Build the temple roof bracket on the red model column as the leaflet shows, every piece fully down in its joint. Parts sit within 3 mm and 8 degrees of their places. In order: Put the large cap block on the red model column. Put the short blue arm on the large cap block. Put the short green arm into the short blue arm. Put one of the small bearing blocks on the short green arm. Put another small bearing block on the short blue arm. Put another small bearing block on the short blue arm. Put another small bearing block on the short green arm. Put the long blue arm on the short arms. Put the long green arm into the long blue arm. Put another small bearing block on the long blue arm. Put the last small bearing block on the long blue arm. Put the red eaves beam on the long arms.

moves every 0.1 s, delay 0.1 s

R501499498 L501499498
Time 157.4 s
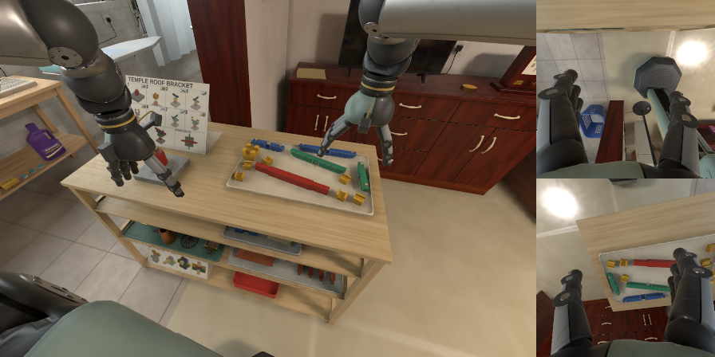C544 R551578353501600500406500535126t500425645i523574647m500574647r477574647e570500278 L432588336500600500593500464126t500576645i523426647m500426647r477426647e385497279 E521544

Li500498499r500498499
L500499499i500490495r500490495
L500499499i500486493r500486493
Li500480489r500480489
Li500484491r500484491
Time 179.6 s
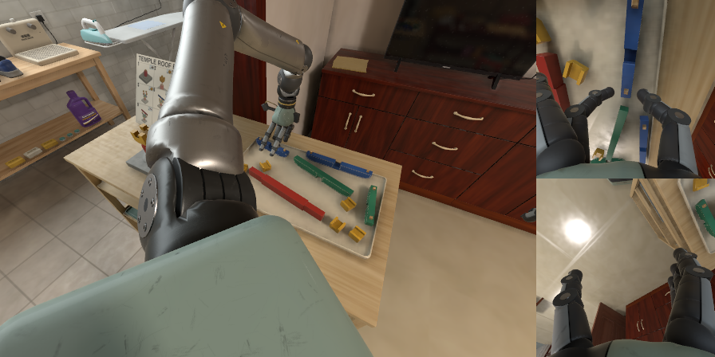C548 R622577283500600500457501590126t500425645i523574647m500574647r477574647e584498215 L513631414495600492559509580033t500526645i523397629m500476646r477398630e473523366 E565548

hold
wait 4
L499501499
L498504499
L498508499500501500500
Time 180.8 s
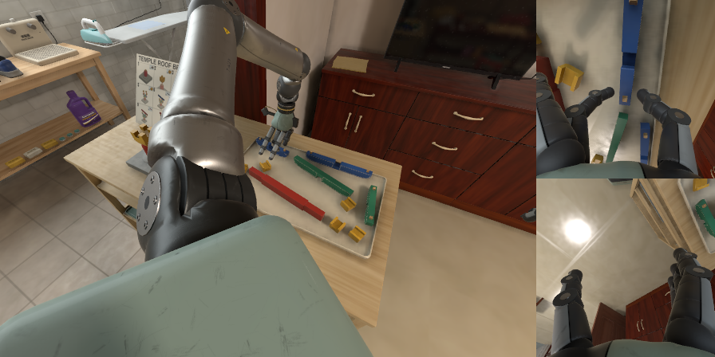C548 R622577283500600500457501590126t500425645i523574647m500574647r477574647e584498215 L512637414495600492560509580033t500526645i523398629m500476646r477397629e474526367 E565548

L499508499t500491500m500508500
L499505499t500498500m500502500
L499503498t500492497i500502502m500512496r500503502
Lt500499500i500500499m500501500r500501500
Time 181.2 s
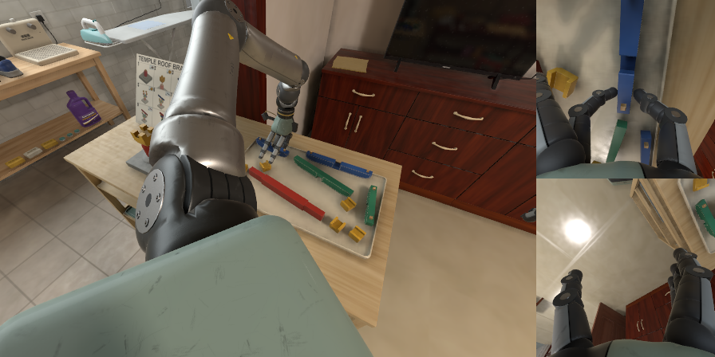C548 R622577283500600500457501590126t500425645i523574647m500574647r477574647e584498215 L512641414495600492560509580022t500520645i523398629m500481647r477397629e475528368 E565548

Lt500496500m500504500r500499500
L500498499t500494498i500501500m500508497r500499500
Lt500483493i500501501m500526488r500502502
Lt500474486i500503503m500538476r500506505
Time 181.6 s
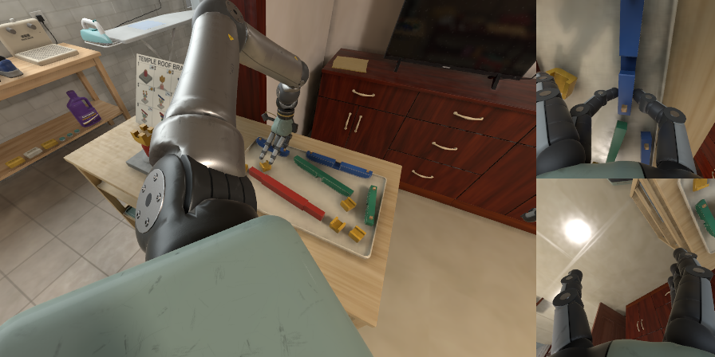C548 R622577283500600500457501590126t500425645i523574647m500574647r477574647e585498215 L512642414495600492560509580016t500518644i523402633m500484646r477397629e475529368 E565548

Li500505504r500506505
Lt500474487i500506505m500537477r500506505
Li500506504r500506505
Li500505503r500507505
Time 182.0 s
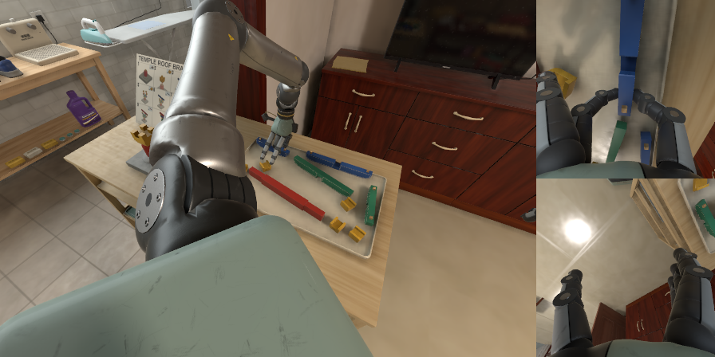C548 R622577283500600500457501590126t500425645i523574647m500574647r477574647e584498215 L512642414495600492560509580013t500517643i523407637m500486645r477404635e475529368 E565548

Lr500507505
Lr500507504
Li500497498r500506504
L499498498
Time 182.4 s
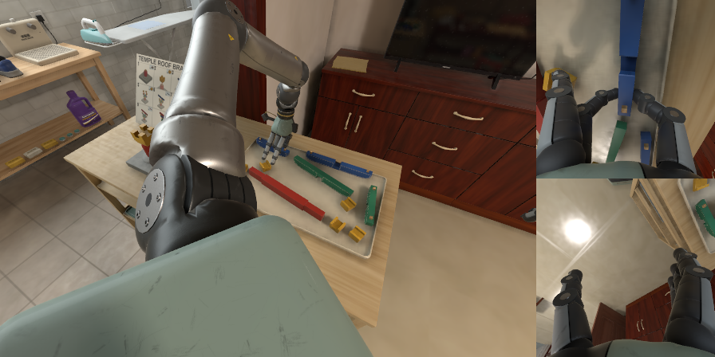C548 R622577283500600500457501590126t500425645i523574647m500574647r477574647e584498215 L512642414495600492560509580013t500517643i523415643m500486645r477413641e475529368 E565548

L499494498r500505502
L499490499r500502501
L498482498
L495474498r500503501
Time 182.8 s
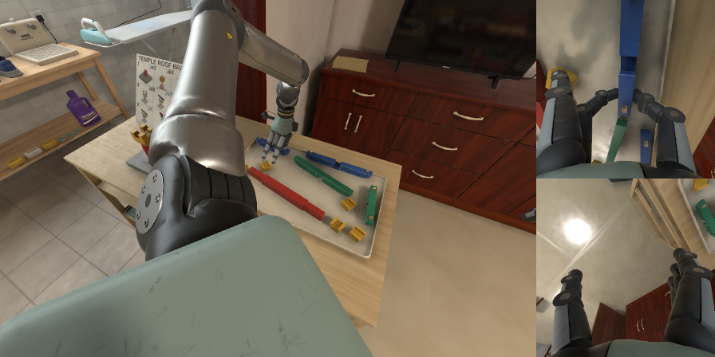C548 R622577283500600499457501590126t500425645i523574647m500574647r477574647e584498215 L512639414495600492560509580013t500517643i523414642m500486645r477417643e474527367 E565548

L488465497
L479461496501499501500e478486493
L472459495r500503501e474486491
L467458495500499500500
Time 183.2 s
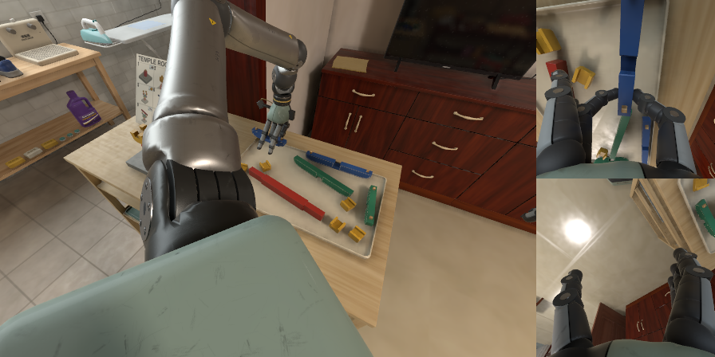C548 R622577283500600500457501590126t500425645i523574647m500574647r477574647e584498215 L506624413495600494559508580013t500516643i523414642m500486645r477420644e463520364 E565548

L465455495500498501500e479475484
L465456495e487469481
L465455495500499501500e490469480
L465456494500499501500e494468478
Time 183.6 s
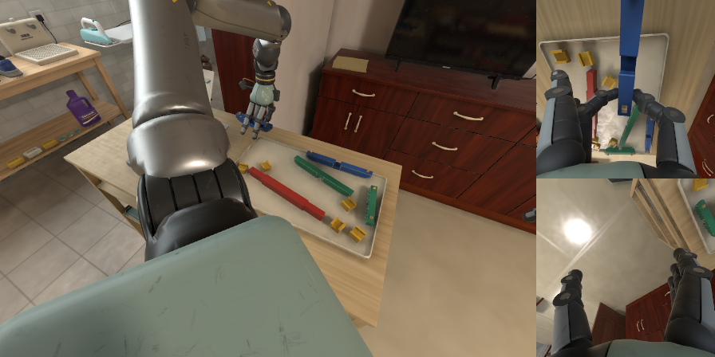C548 R622576283500600499457501590126t500425645i523574647m500574647r477574647e585498215 L491606412495600494558508581013t500516643i523414642m500486645r477422645e454508355 E565548

L465456495500498501500e497469477
L465456495
L465456495
L465457495500499501500
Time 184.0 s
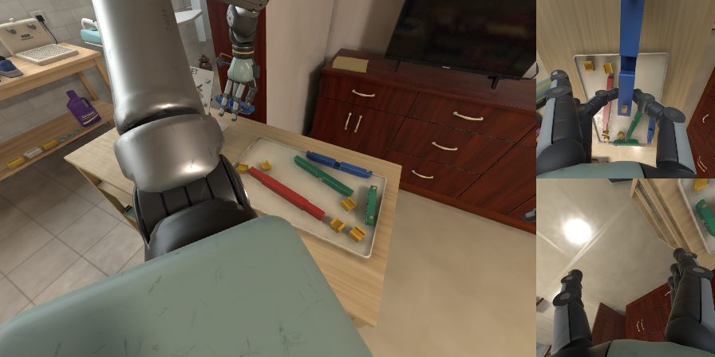C548 R622577283500600500457501590126t500425645i523574647m500574647r477574647e585498215 L476587411494600494556508582013t500516643i523414642m500486645r477422645e451496344 E565548

L464462495500498501500
L462469494500498501500
L456480494
L450490493500498501500
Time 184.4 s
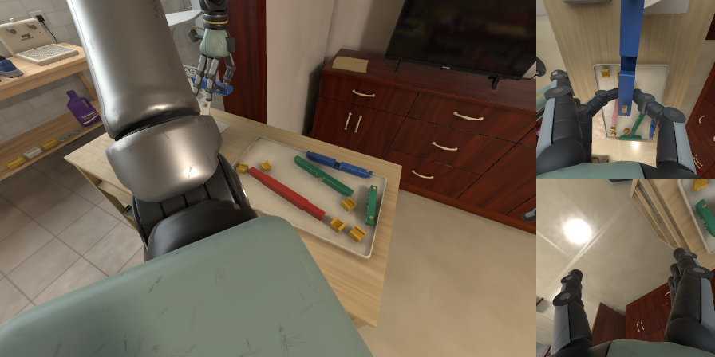C548 R623577283500600500457501590126t500425645i523574647m500574647r477574647e585498215 L462573409494600494554509583013t500516643i523414642m500486645r477422645e450490339 E565548

L449502493
L451512494501498501500
L454521494501498501500
L454526494500498501500
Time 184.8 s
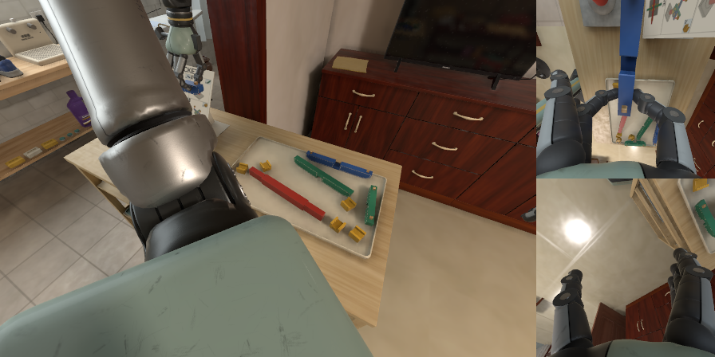C548 R623576283500600500457501590126t500425645i523574647m500574647r477574647e585498215 L441574407494600494552508585013t500516643i523414642m500486645r477422645e443490334 E565548

L453528493500498501500
L454528494
L455527494501499501500e478520502
L457526494501498501500e479520502
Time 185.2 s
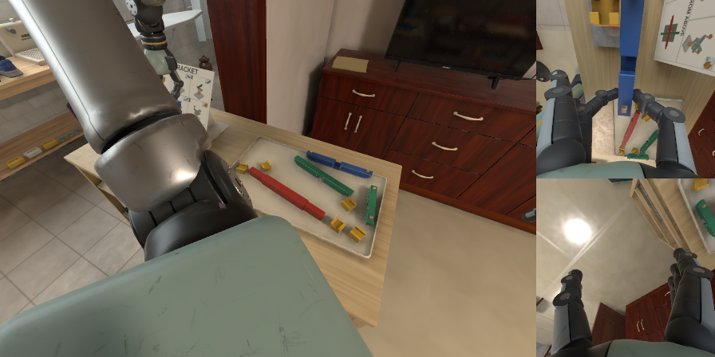C548 R623577283500600500457501590126t500425645i523574647m500574647r477574647e585498215 L418588405493600494550509586013t500516643i523414642m500486645r477422645e430499334 E565548

L462523494e486516503
L468520495500499501500e491514504
L476518496
L483515497501499501500
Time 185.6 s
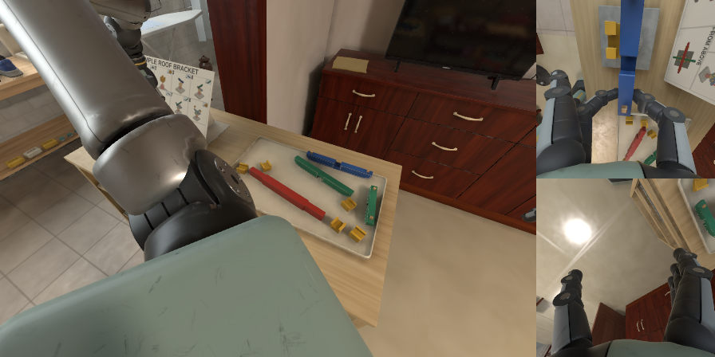C548 R623577283500600500457501590126t500425645i523574647m500574647r477574647e585498215 L404597403493600494548508587013t500516643i523414642m500486645r477422645e426504335 E565548

L490510497
L494506497
L498504498
L499503499500500501500
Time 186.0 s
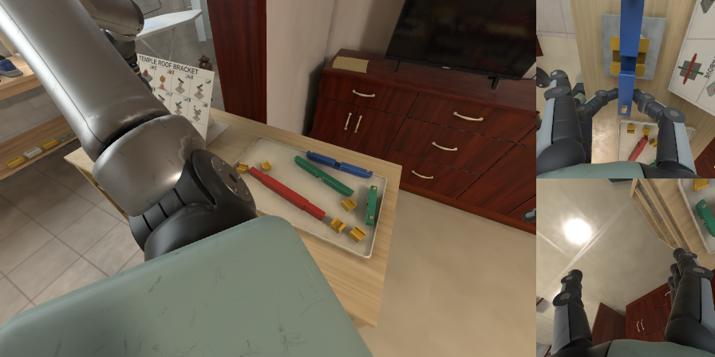C548 R623577283500600500457501590126t500425645i523574647m500574647r477574647e585498215 L399603403492600495547508588013t500516643i523414642m500486645r477422645e424507335 E565548

hold
hold
hold
hold
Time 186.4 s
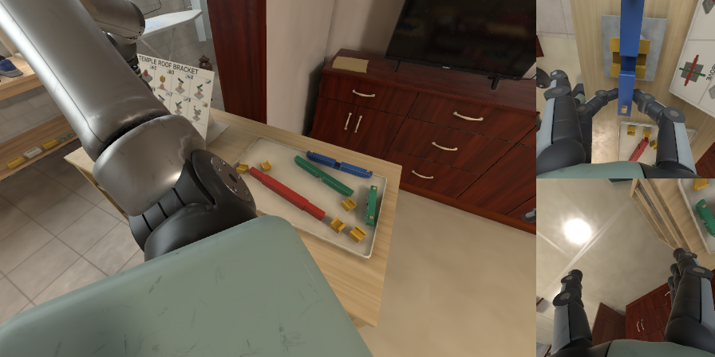C548 R623577283500600499457501590126t500425645i523574647m500574647r477574647e585498215 L399604403492599495547509588013t500516643i523414642m500486645r477422645e424508335 E565548

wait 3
L500500498
L500502498500500499500
L499503498
L499504498500500499500
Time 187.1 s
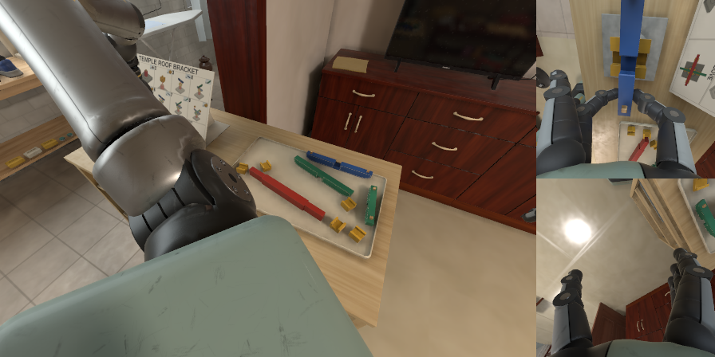C548 R623577283500600500457501590126t500425645i523574647m500574647r477574647e585498215 L399605403492600494547508588013t500516643i523414642m500486645r477422645e423508335 E565548

L500504498500500499500
L500504498
L500504498
L500504499
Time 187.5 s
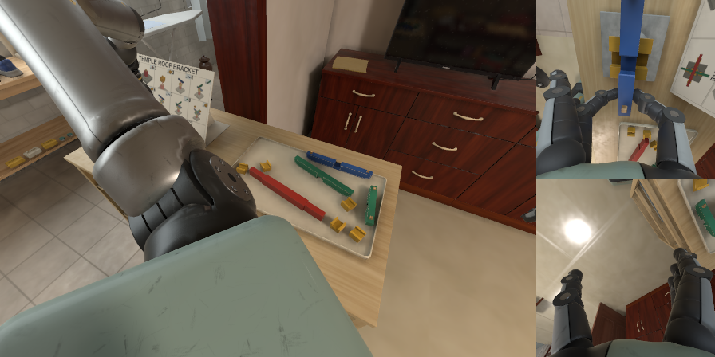C548 R623577283500600500457501590126t500425645i523574647m500574647r477574647e585498215 L399607403493600494547508588013t500516643i523413642m500486645r477422645e423509335 E565548

L500505499
L499505498
L499504498
L500503499
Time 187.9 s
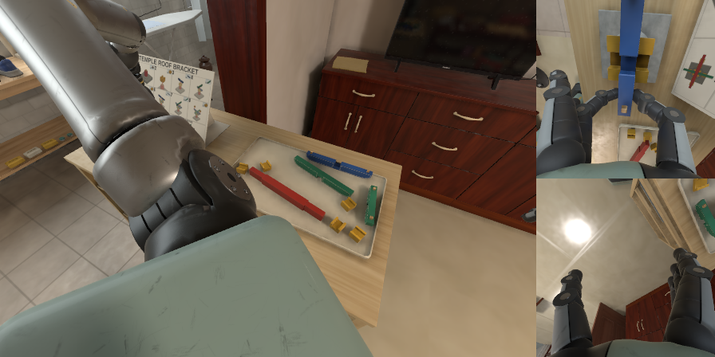C548 R623577283500600499457501590126t500425645i523574647m500574647r477574647e585498215 L399610403493600494548508588013t500516643i523413642m500486645r477422645e422511336 E565548

L500503499
hold
hold
hold
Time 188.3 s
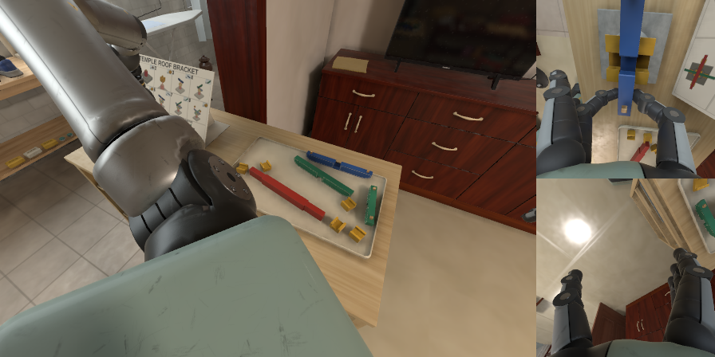C548 R623577283500600500457501590126t500425645i523574647m500574647r477574647e585498215 L399611403493600494548508588013t500516643i523413642m500486645r477422645e422511336 E565548

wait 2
Lt500487495i500499499m500521491
Lt500501500i500499500m500501500
Lm500499500
Li500499499
Lt500500499
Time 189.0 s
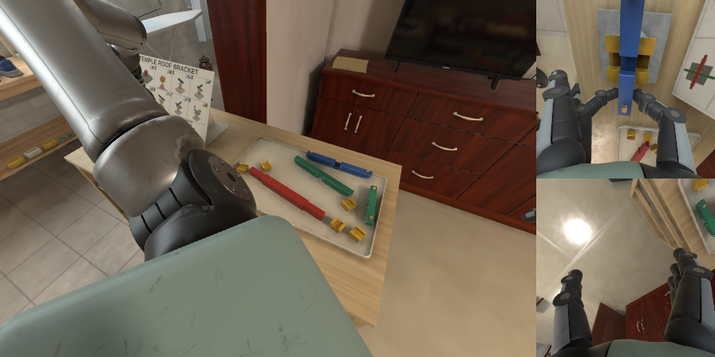C548 R623577283500600500457501590126t500425645i523574647m500574647r477574647e585498215 L399610403493600494547508588017t500518644i523414642m500484646r477422645e422511336 E565548

Lt500501500m500499500r500498499
Lt500504500i500498499m500496500
Lt500505500m500496500
hold
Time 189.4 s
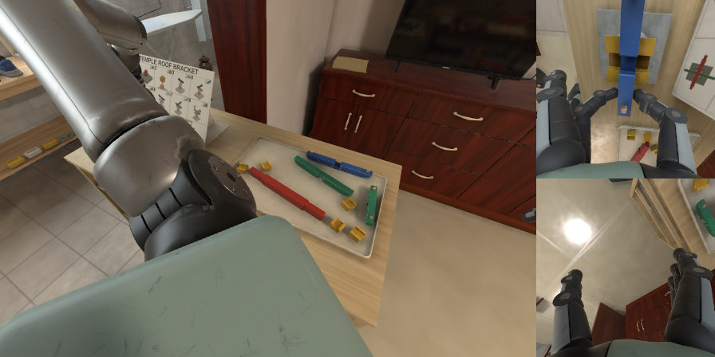C548 R623577283500600499457501590126t500425645i523574647m500574647r477574647e585498215 L399611403493600494547508588020t500519644i523413641m500482646r477421644e422511336 E565548

Lt500503500i500493495m500497500r500489494
Lt500502501i500491494m500498501r500486492
Lm500498501r500486492
Li500493495r500488492
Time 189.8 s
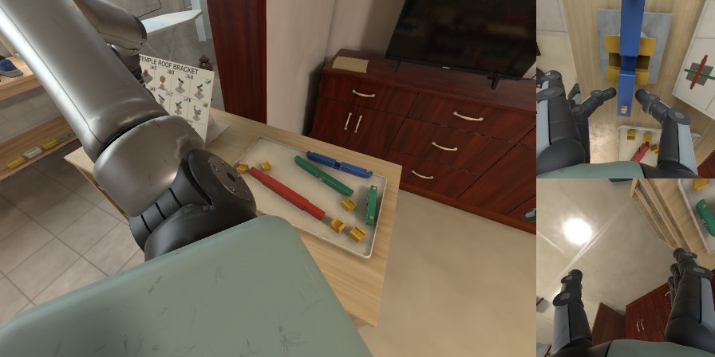C548 R623577283500600500457501590126t500425645i523574647m500574647r477574647e585498215 L399611403493600494547508588028t500524644i523405636m500478646r477411639e422511336 E565548

Lm500499500r500490493
L499496498t500501500i500496496r500492494
L499493498i500495496
L500486499
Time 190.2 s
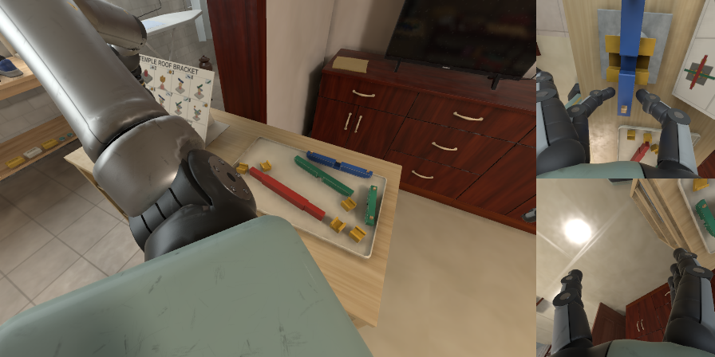C548 R623577283500600499457501590126t500425645i523574647m500574647r477574647e585498215 L399610403493600494547508588030t500525645i523401632m500477646r477398630e422510336 E565548

L501478499
L504474497t500501500i500499499m500499500r500499499
L508476496500498499500
L515483495500496499500
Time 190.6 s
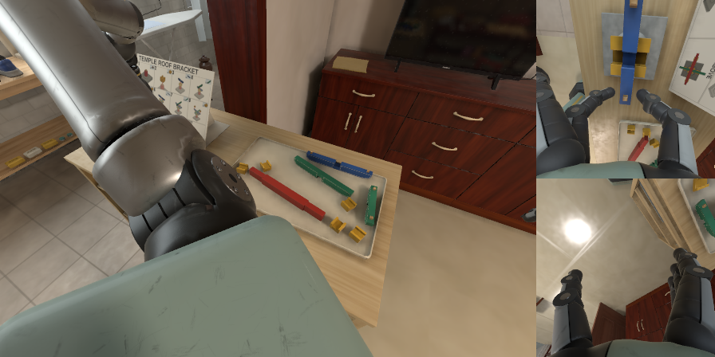C548 R623577283500600499457501590126t500425645i523574647m500574647r477574647e585498215 L400601402493600494547508588032t500525645i523398629m500476646r477398630e424505334 E565548

L525492493499493499500
L535499490499491499500r500498498
L544504488500489498500e491503493
L550506487500487498500e489507494
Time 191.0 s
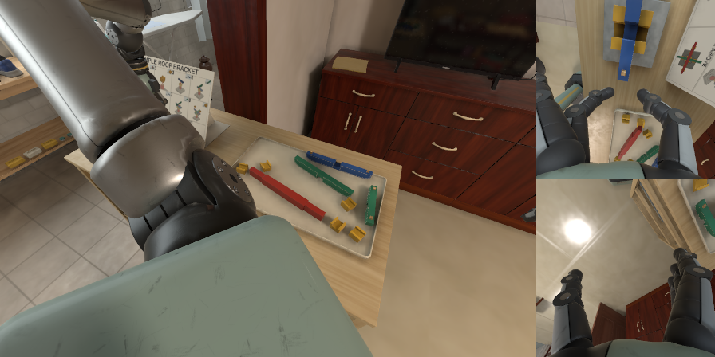C548 R623577283500600499457501590126t500425645i523574647m500574647r477574647e585498215 L413598399495600493537508593032t500526645i523397629m500476646r477399631e423504330 E565548

L552508487500486498500
L553509487500486498500
L553509487500486497500
L553509487500486497500e501504506
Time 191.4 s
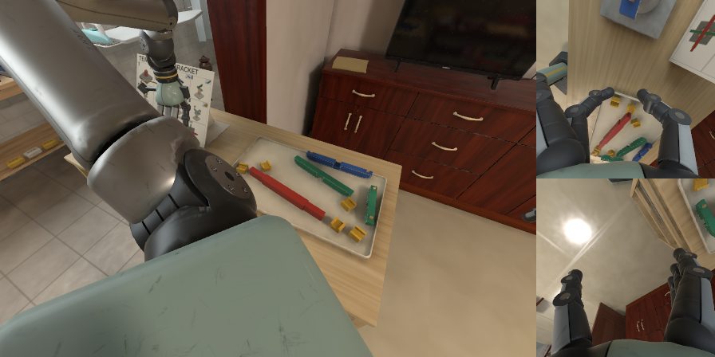C548 R623577283500600499457501590126t500425645i523574647m500574647r477574647e585498215 L433602395498600493520507598032t500526645i523397629m500476646r477399631e419506329 E565548

L553510486499486498500e504504509
L553509485500486498500
L553509486500486497500
L553509487500486497500
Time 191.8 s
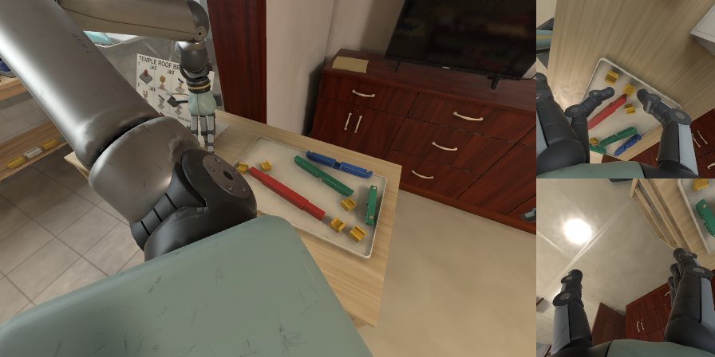C548 R623577283500600499457501590126t500425645i523574647m500574647r477574647e585498215 L459606388503600493496507600032t500526645i523397629m500476646r477399631e419511333 E565548

L553509487500486498500
L553509487501486498500e513508520
L553509486501486498500e516507521
L552509485501486498500
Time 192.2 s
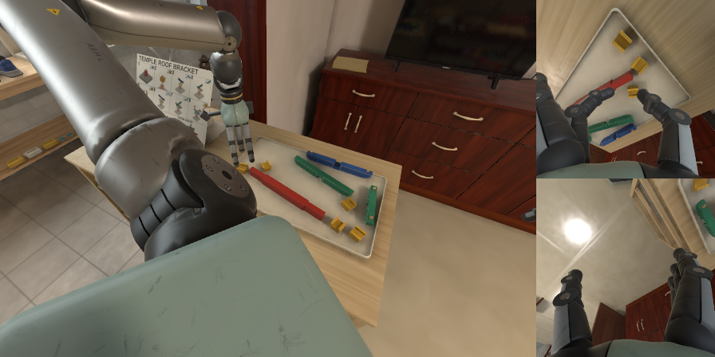C548 R623577283500600499457501590126t500425645i523574647m500574647r477574647e585498215 L483611383507600495475506597032t500526645i523397629m500476646r477399631e424516342 E565548

L553509486501486498500
L553508487501486498500e523520528
L553508487501486498500e531513527
L550508487501487498500e533510524
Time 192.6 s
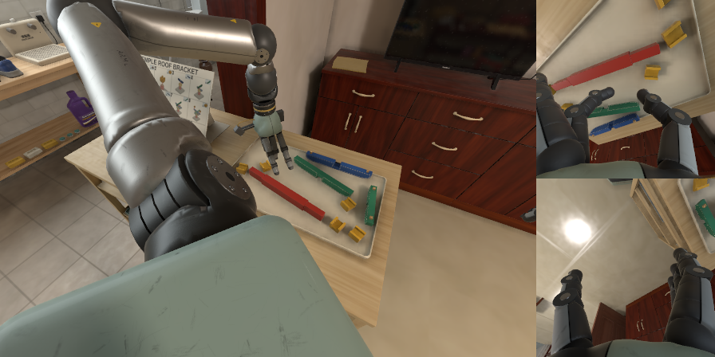C548 R623577283500600499457501590126t500425645i523574647m500574647r477574647e585498215 L506615377510599498455506589032t500526645i523397629m500476646r477399631e435524354 E565548

L544508487501489498500e530512521
L540507488501490498500e529525522
L533505491501492499500e526524519
L527504493501493499500e524509512
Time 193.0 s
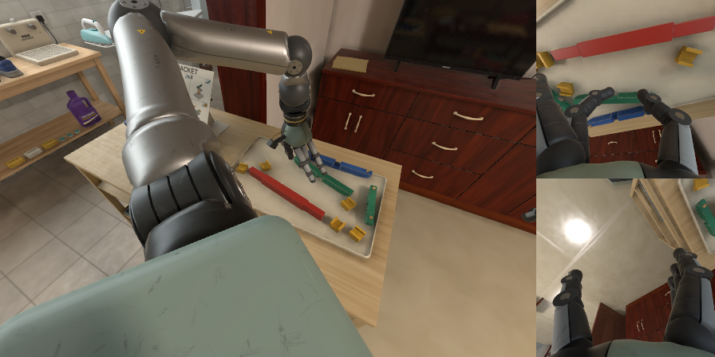C548 R622577283500600500457501590126t500425645i523574647m500574647r477574647e584498215 L525619373512599501441506581033t500526645i523397629m500476646r477399631e447532363 E565548

L524502493501493499500
L524502492501494499500
L528503492501493498500
L538505490501491498500
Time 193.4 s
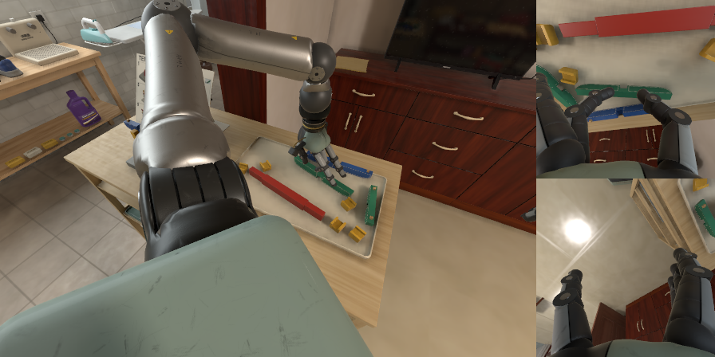C548 R622576283500600500457501590126t500425645i523574647m500574647r477574647e584498215 L536620370512599504433505574033t500526645i523397629m500476646r477399631e459525365 E565548

L546507488501489498500
L551508486502487499500
L553508486502486498500
L553508486501487498500
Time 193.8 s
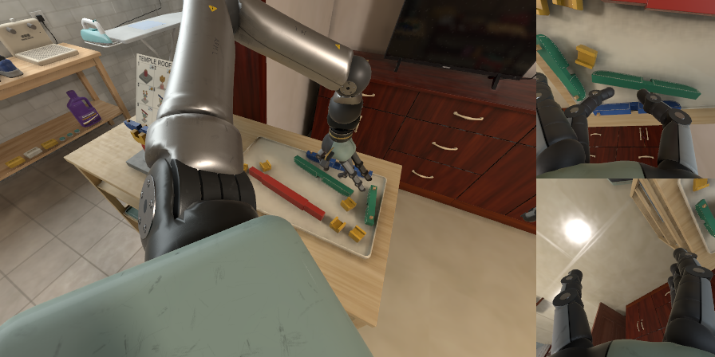C548 R622576283500600499457501590126t500425645i523574647m500574647r477574647e584498215 L554623366512599507422505563033t500526645i523397629m500476646r477399631e479517364 E565548

L549507487501488498500
L544506488502489498500
L538506489502490498500
L529506491501492499500
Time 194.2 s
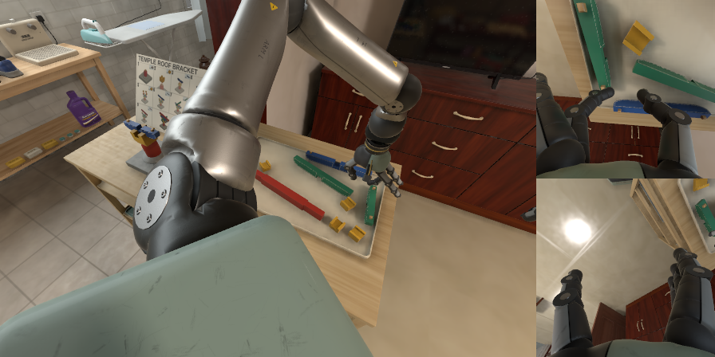C548 R622576283500600500457501590126t500425645i523574647m500574647r477574647e584498215 L577628360512599512411505545033t500526645i523397629m500476646r477399631e508516357 E565548

L522505494501494499500
L514504496501496499500
L507503497
L503500498
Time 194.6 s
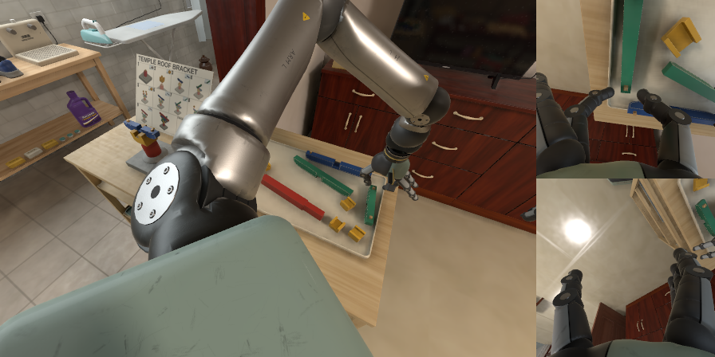C548 R622576283500600500457501590126t500425645i523574647m500574647r477574647e584498215 L585631358511598514408505538033t500526645i523397629m500476646r477399631e515518355 E565548

L500499499
hold
hold
L499501499
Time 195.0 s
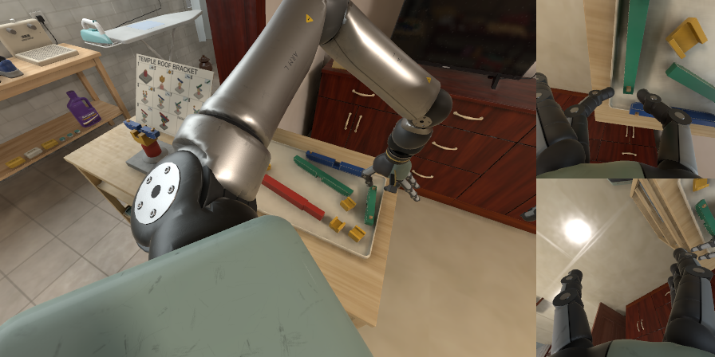C548 R622576283500600500457501590126t500425645i523574647m500574647r477574647e584498215 L586631358511598514408505538033t500526645i523397629m500476646r477399631e516518354 E565548

L498504500
L497509500
L497513501
L498514500
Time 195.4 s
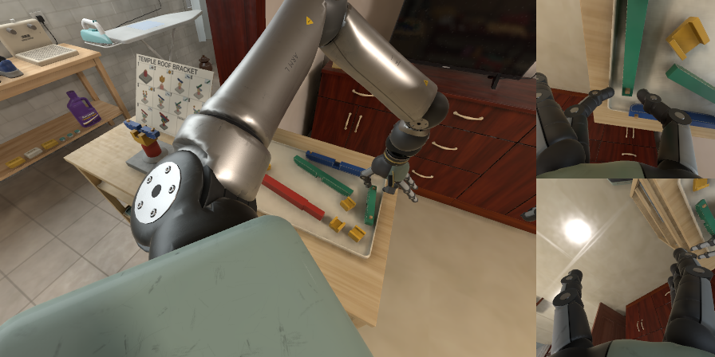C548 R622576283500600500457501590126t500425645i523574647m500574647r477574647e584498215 L586634359511598514408505538033t500526645i523397629m500476646r477399631e516520355 E565548

L498513499t500499500m500501500r500498498
L499511499t500496500m500505500
L499508499t500492500m500508500
L499505498r500498498
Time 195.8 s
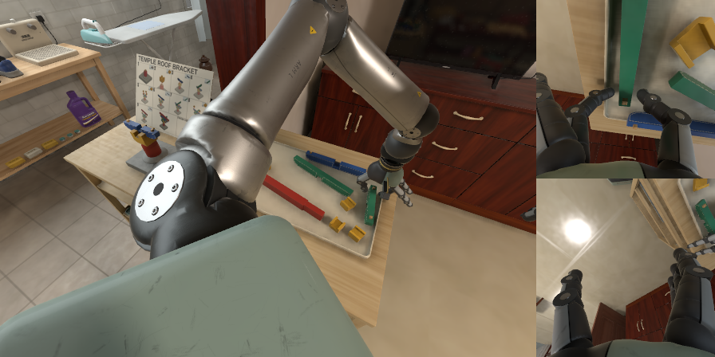C548 R622576283500600500457501590126t500425645i523574647m500574647r477574647e584498215 L585640359511598514408505538029t500524645i523397629m500478646r477399631e518523355 E565548

L499502499t500493498i500502502m500511496r500499499
L500500499t500500501i500499500m500501500r500498498
Lt500499500m500502500
Lt500488496i500502501m500518494r500499499
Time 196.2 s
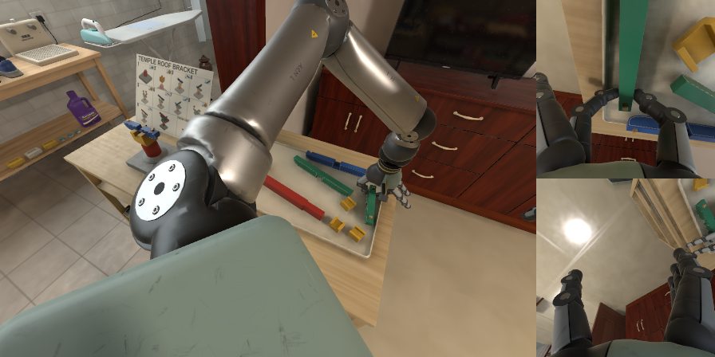C548 R622576283500600500457501590126t500425645i523574647m500574647r477574647e584498215 L585641359511598514408505538018t500520644i523397629m500484646r477400632e518524355 E565548

Lt500477489i500505504m500533482r500502502
Lt500472485i500507506m500539475r500505504
L499499499t500474487i500506505m500536478r500507505
Lt500475488i500505503m500535479r500507505
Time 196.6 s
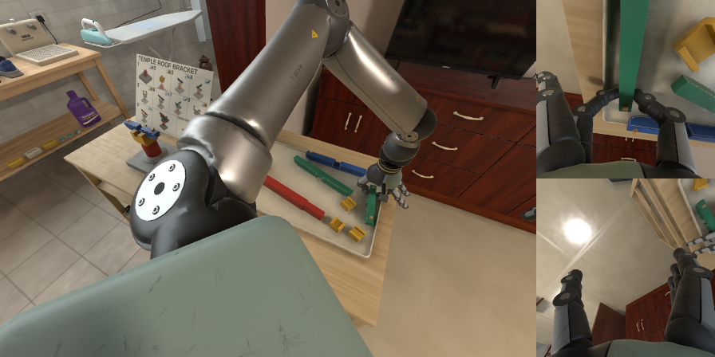C548 R622576283500600500457501590126t500425645i523574647m500574647r477574647e584498215 L585641359511598514408505538013t500517644i523405636m500486645r477404635e518524355 E565548

Lt500476489i500504503r500507504
Li500503502r500507504
Lt500477489i500505503m500534480r500507504
Li500503502r500507504
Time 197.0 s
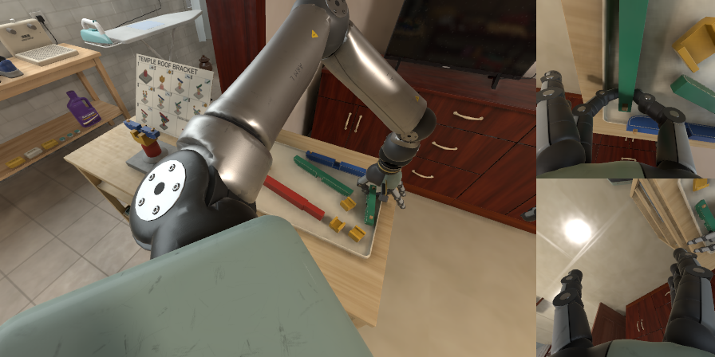C548 R622576283500600500457501590126t500425645i523574647m500574647r477574647e584498215 L585641359511598514408505538013t500517644i523410639m500486645r477413640e518524355 E565548

Li500503502m500533481r500507504
Lt500478490i500503501
L499495499i500502501r500504502
L499490499
